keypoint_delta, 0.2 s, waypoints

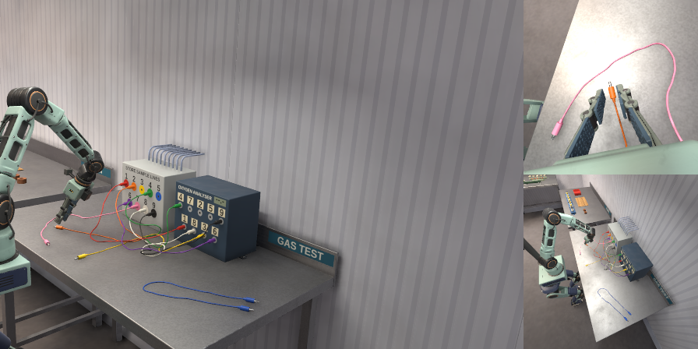R -734 687 1791, -49 86 12, 23 -1 97, 26. Base. Camera 741, 2 24 97, 100 -8 0

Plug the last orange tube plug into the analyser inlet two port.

R501523500500500500500499500
